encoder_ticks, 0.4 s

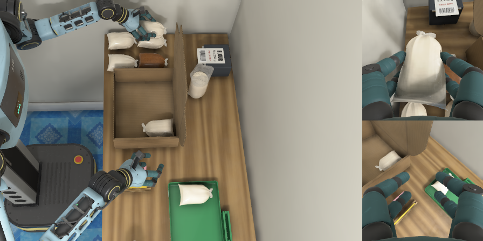R joints 35 71 -50 126 55 -41 97, 498 -176 263, 60 45 -67, 70 -70 15, 39, tips 18 -28 131, 19 28 131, -19 28 131, -19 -28 131. L joints -9 19 22 106 31 -57 71, 512 436 153, 74 6 -67, -1 -100 -10, 48, tips 18 33 131, 19 -32 131, -19 -37 131, -19 33 131. Torso joints 820. Base. Camera 464 -545 1465, 10 40 -91, 99 -6 9
2446,2860,1476,3486,2678,1576,3154,39,18,-28,131,19,28,131,-19,28,131,-19,-28,131,1951,2263,2299,3258,2396,1401,2851,48,18,33,131,19,-32,131,-19,-37,131,-19,33,131,820,0,0,2048

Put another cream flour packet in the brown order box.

2445,2861,1476,3486,2679,1578,3153,40,18,-28,131,19,28,131,-19,28,131,-19,-28,131,1943,2195,2246,3326,2277,1384,2915,35,18,29,130,19,-28,130,-19,-32,130,-19,27,130,820,0,0,2048
